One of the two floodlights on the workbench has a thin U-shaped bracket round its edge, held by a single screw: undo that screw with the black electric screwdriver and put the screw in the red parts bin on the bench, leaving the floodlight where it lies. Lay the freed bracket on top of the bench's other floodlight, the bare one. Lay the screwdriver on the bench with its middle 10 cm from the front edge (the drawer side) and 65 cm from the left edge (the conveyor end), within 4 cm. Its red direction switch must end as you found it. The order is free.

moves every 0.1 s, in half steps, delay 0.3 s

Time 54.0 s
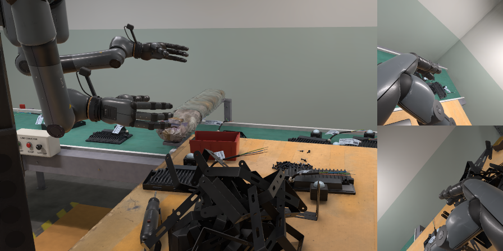C517 R475567526584509554553508416096t517487622i529606624m506607625r482607621e418490481 L483555672579517442442492419096t517513622i529394623m506393625r482393621e343558676

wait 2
R504496498506504498500
R508492496514508494500
R514488492522512490500
R518484488530518484500
R520480484540524480500e488532500
R520478480548526476500e490536502
R520476478556530470500e486546504
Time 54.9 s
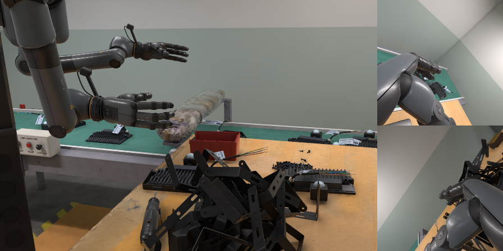C517 R477565525587500550549514414096t517487622i529606623m506607625r482607621e417492481 L483555672579517442442492419096t517513622i529394623m506393625r482393621e343558676

R518478474562534466500e480554506
R512482470570536460500e480560510
R504488468574538454500e482564514
R498496472576540448500e486570520
R492506476578542444500e490576528
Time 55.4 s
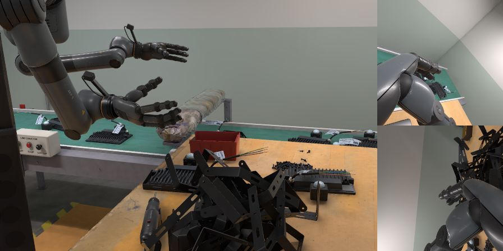C517 R482558518591461516534545417096t517487622i529606623m506607625r482607621e413503482 L483555672579517442442492419096t517513622i529394623m506393625r482393621e343558676

R492520484584548442500e496578534
R498530496586554454500e510572536
R512534512578548480500e524550530
R524530524562530508500e534520516
R528526534552514528500e536500506
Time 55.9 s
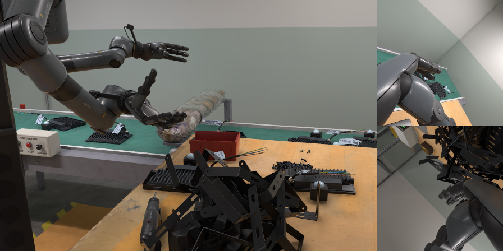C517 R481558508556438445539578451096t517487622i529606623m506607625r482607621e409522488 L483555672579517442442492419096t517513622i529394623m506393625r482393621e343558676

R526536540554506534500e530498504
R522554548564506528500e516508508
R518568560574512522500e504520512
R516568574580516518500e498526516
R512556586582516514500e496524516
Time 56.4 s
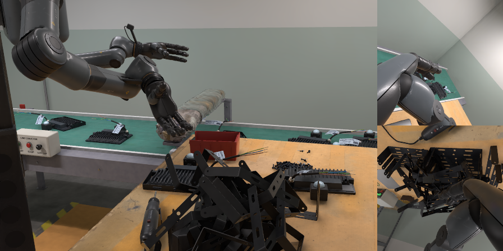C517 R485569514537486408523597494096t517487622i529606623m506607625r482607621e417528492 L483555672579517442442492419096t517513622i529394623m506393625r482393621e343558675

R508540596580516512500e494520514
R506522602578516510500e494520516
R506506604574516510500e494520516
R506492602570516510500e496520516
R506480596564516508500e496516514
